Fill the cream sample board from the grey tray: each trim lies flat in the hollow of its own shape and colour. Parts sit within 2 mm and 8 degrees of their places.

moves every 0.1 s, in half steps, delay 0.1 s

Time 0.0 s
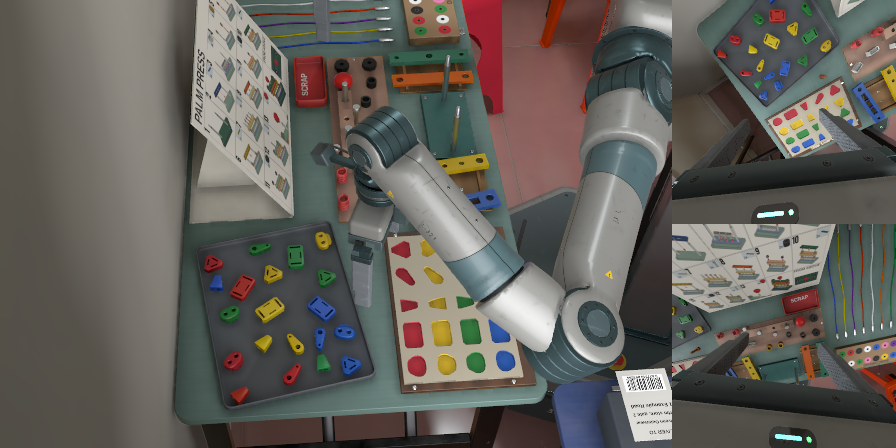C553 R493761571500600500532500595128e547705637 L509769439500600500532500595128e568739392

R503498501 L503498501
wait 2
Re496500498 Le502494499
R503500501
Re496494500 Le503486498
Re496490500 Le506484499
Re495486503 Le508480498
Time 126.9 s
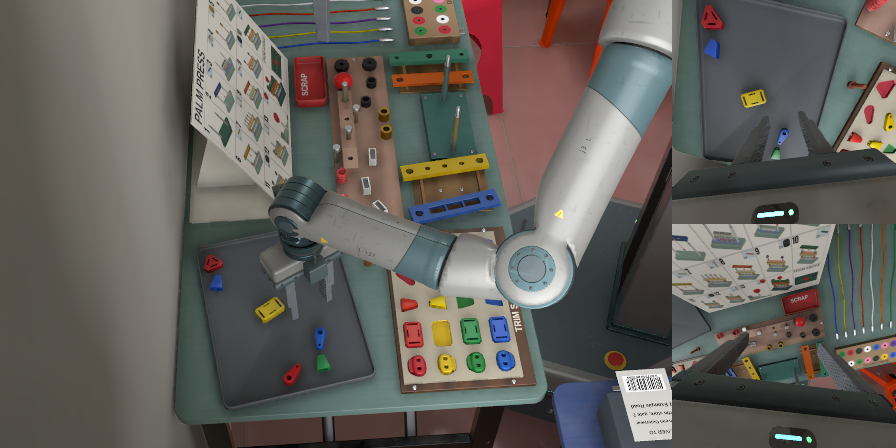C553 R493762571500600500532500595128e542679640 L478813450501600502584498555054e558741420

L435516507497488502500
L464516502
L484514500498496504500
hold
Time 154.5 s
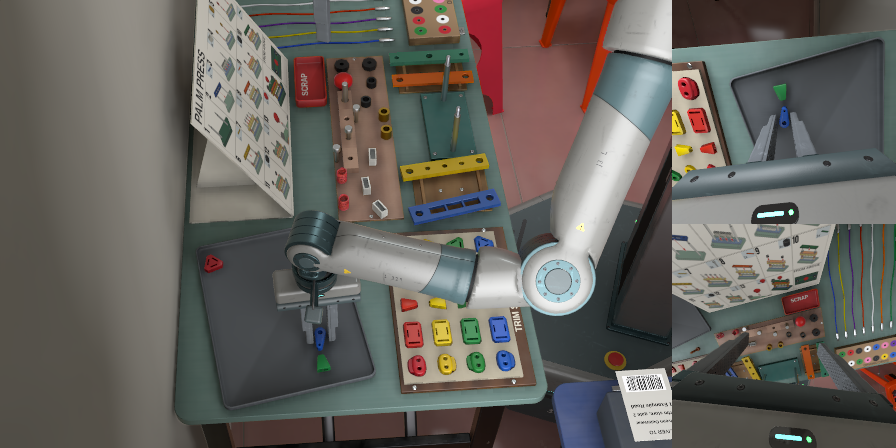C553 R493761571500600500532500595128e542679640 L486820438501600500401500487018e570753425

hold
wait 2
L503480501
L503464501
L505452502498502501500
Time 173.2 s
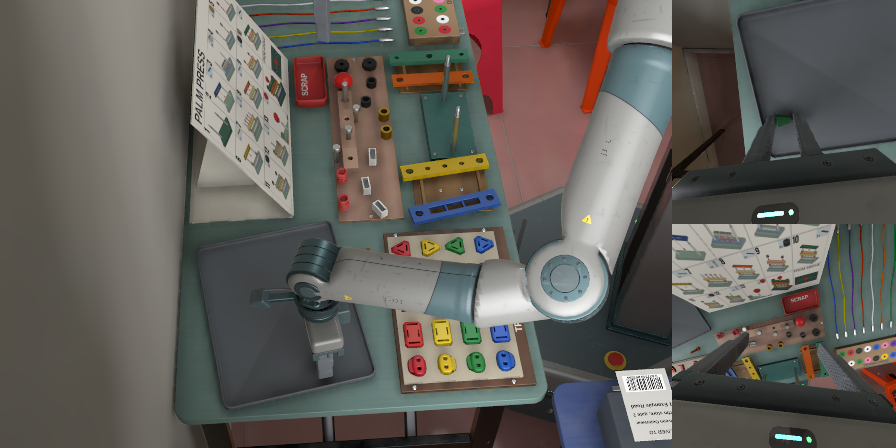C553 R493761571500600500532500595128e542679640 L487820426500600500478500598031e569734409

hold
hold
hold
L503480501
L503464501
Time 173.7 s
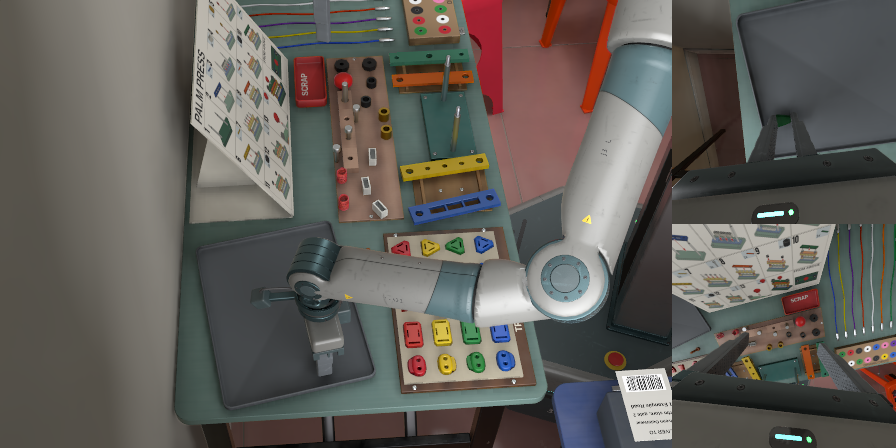C553 R493761571500600500532500595128e542679640 L487820426500600499478501598025e569734409

L504452502501502502500
L511454507501508502500
L535462517502526499500
L562472529502550499500
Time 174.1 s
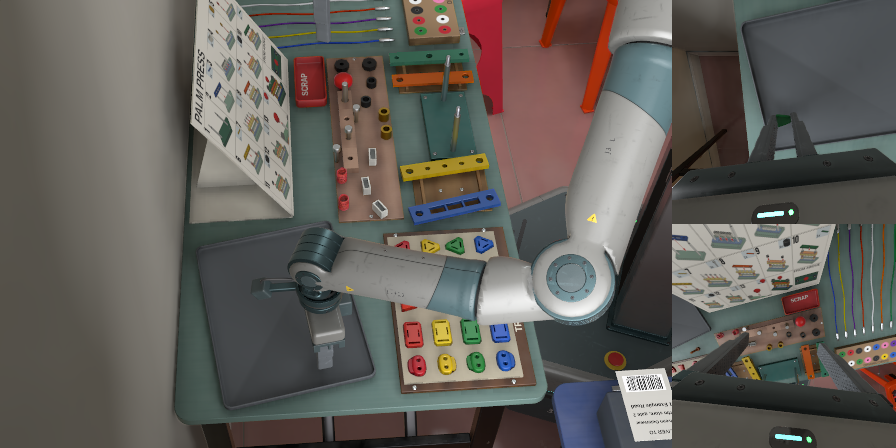C553 R493761571500600500532500595128e542679640 L487814427499600500480500598025e570731407

L595484543500576500500
L619490557500596500500
L637496563500608500500
L641496567501614497500e542426456
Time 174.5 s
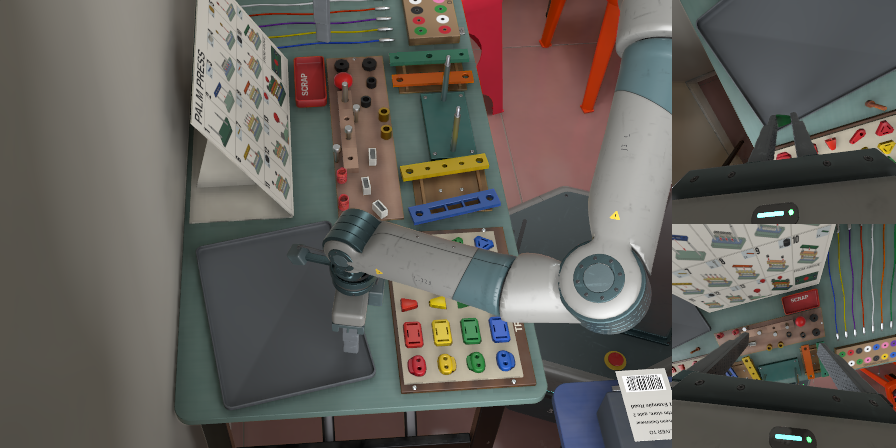C553 R493761571500600500532500595128e542679640 L502811433498600499521501598025e576723400

L644498568501616497500
L644498568501616497500
L641500567501614497500
L639502566501610497500
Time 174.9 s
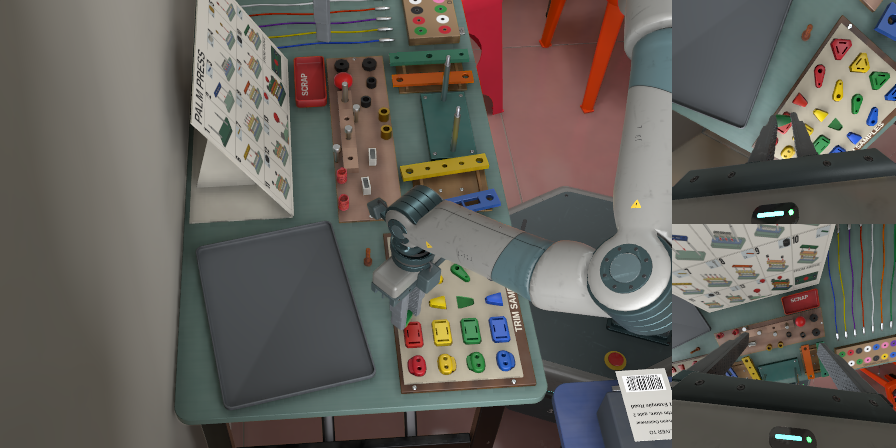C553 R493761571500600500532500595128e542679640 L524811443499600499575502566025e583710393

L623506559502598496500
L606510548502584499500
L577516535502560499500
L552518523502540499500
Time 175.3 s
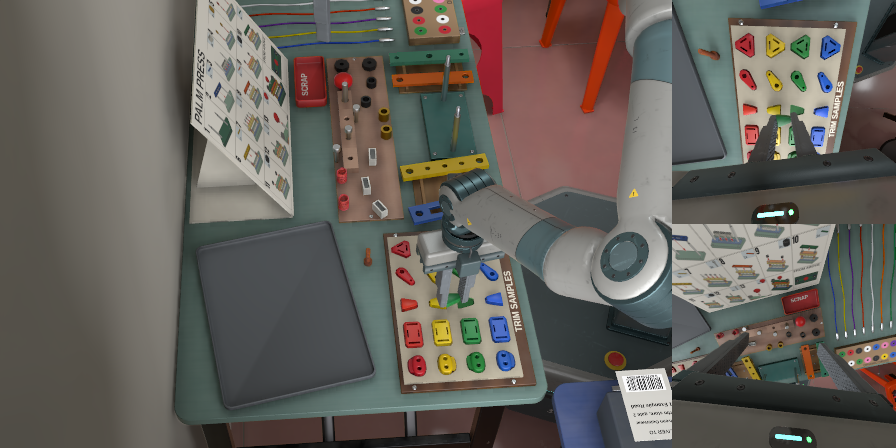C553 R493761571500600500532500595128e542679640 L543813452499600500598501519025e582702390

L528518514502522499500
L514516508
L506512503500504500500
hold
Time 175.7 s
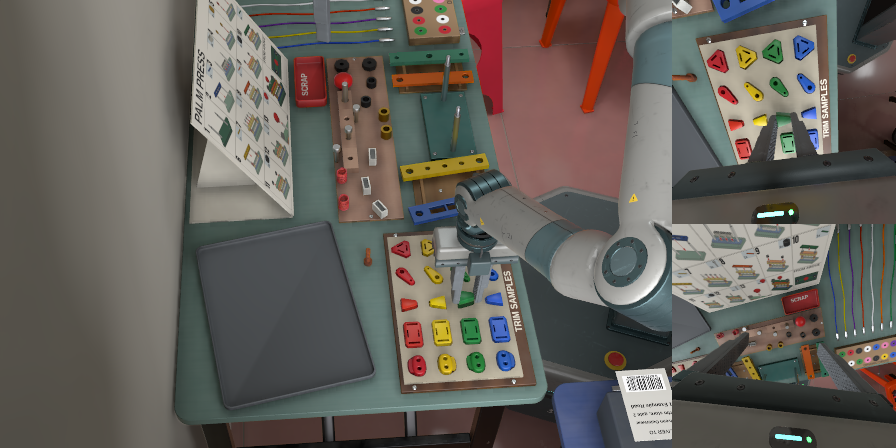C553 R493761571500600500532500595128e542679640 L547816454500600501600500505025e584705391

L503502501
hold
hold
hold
L502500499
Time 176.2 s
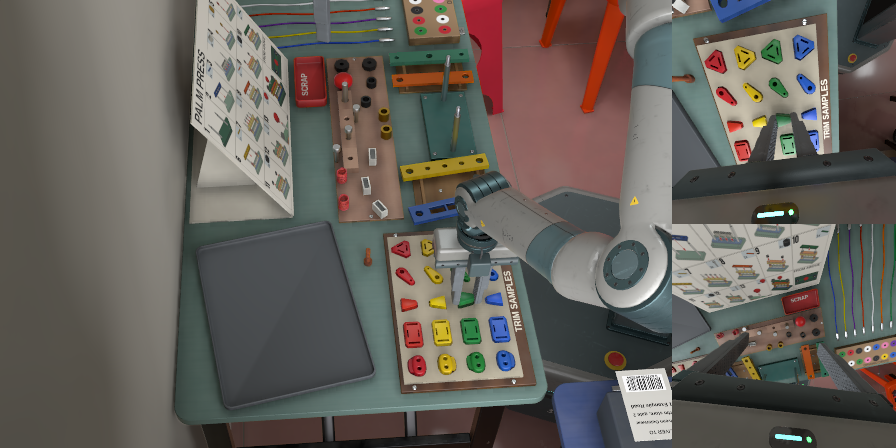C553 R493761571500600500532500595128e542679640 L547817455500600501600500505025e585706391

L502502499
L502506499498500501500
L502508499
L503508501
L503506501
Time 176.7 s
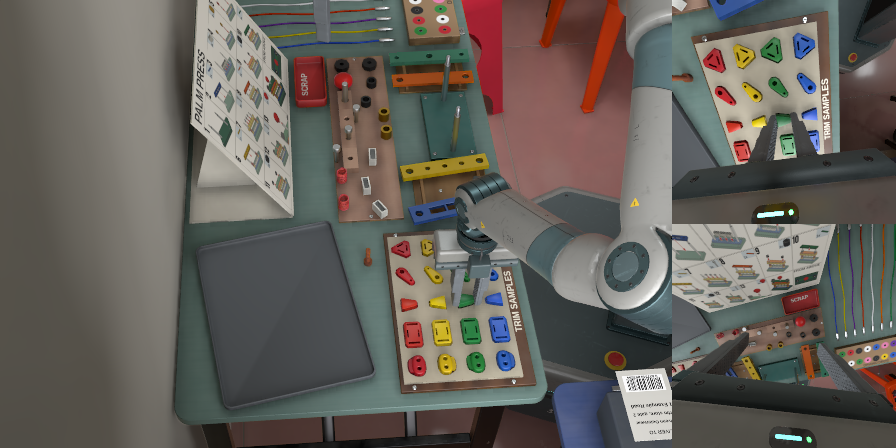C553 R493761571500600500532500595128e542679640 L547818454500600500600500505025e585707391

L503504501
L503502501500500500510
L503500501500500500505
hold
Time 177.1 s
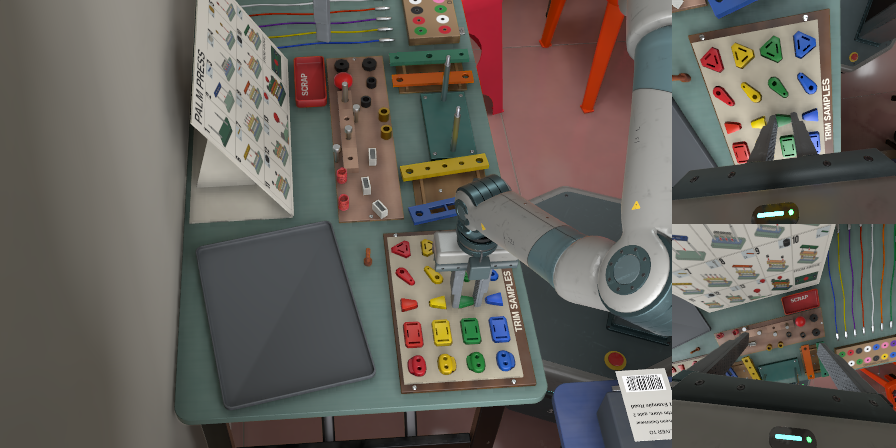C553 R493761571500600500532500595128e542679640 L547819454500600500600500505036e586709391

hold
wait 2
L502486499
L502472499
L500450500e474448491
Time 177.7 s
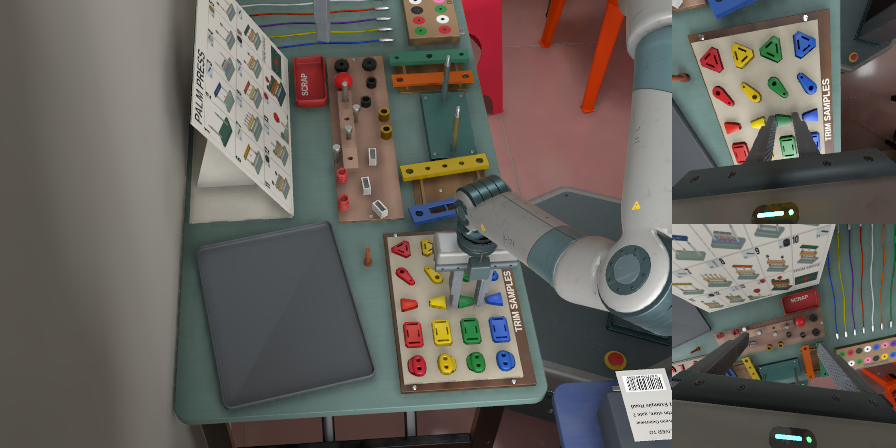C553 R493762571500600500532500595128e542679640 L548819454500600500600500505030e586709391

L499436503500500500534
L494424506e455418493
L486418512500500500540e473442497
L471418519500500500534e496480498
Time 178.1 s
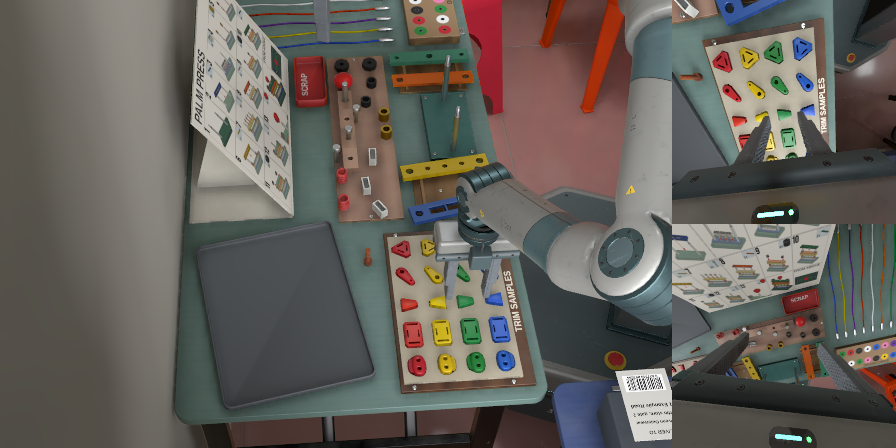C553 R493761571500600500532500595128e542679640 L547810454500600500600500505064e581698390

L458420524500500500540e491492500
L450428526500500500529e459480509
L447438528e432456513
L454454524e435464516
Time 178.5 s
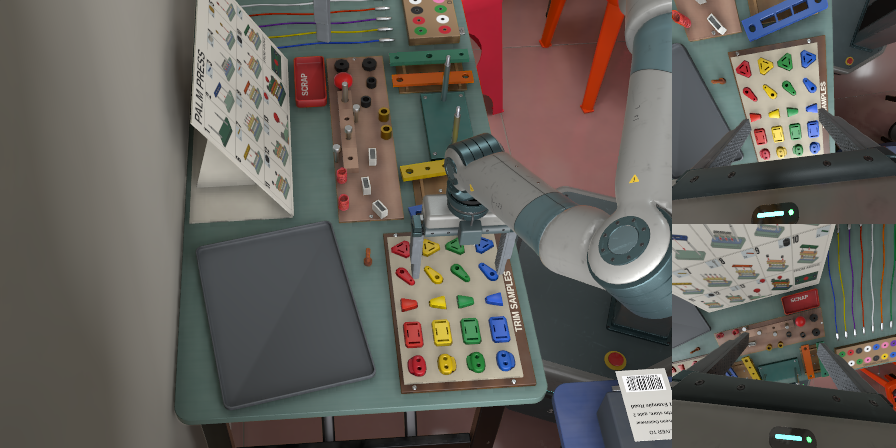C553 R494761571500600500532500595128e542679640 L541798458500600500600500505128e579695390

L465466520e460484511
L481480511e483502507
Le493504504
hold
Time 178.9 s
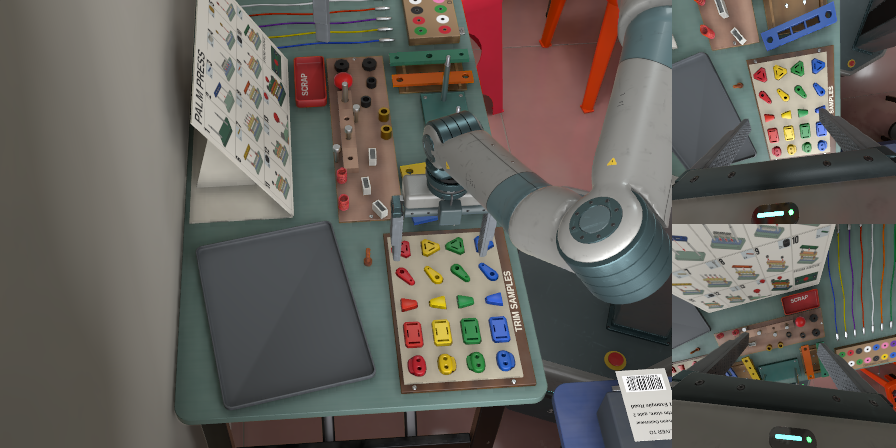C553 R493762571500600500532500595128e542679640 L534792461500600500600500505128e571691392

hold
hold
hold
L503496501
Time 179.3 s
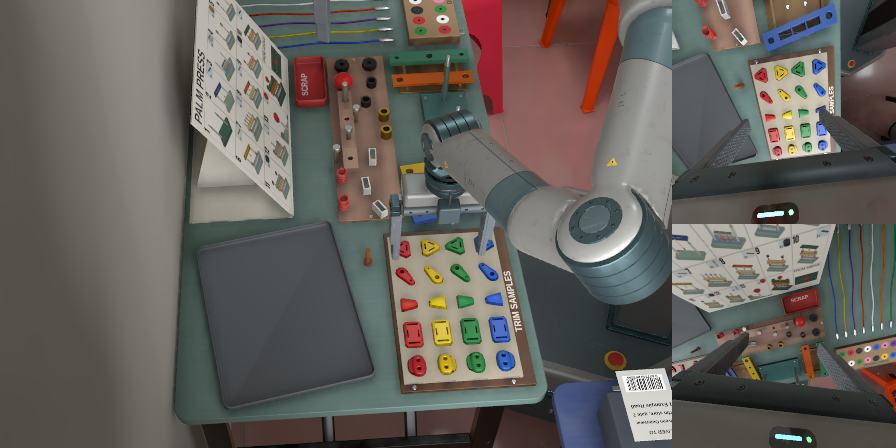C553 R493761571500600500532500595128e542679640 L534792461500600500600500505128e570691392

hold
hold
hold
hold
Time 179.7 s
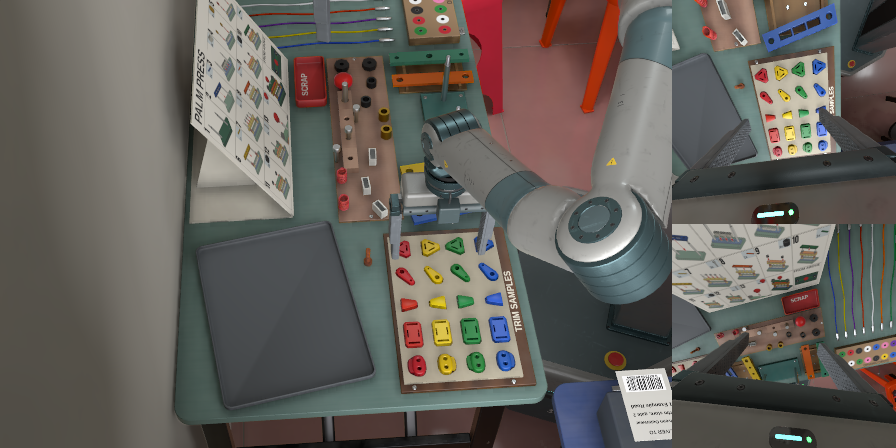C553 R493761571500600500532500595128e542679640 L534792461500600500600500505128e570691392

hold
hold
hold
hold
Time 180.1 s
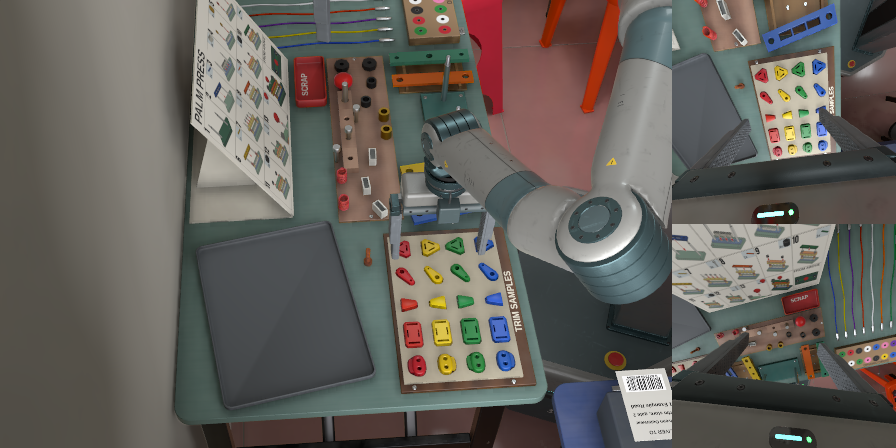C553 R493761571500600500532500595128e542679640 L534792461500600500600500505128e570691392

done
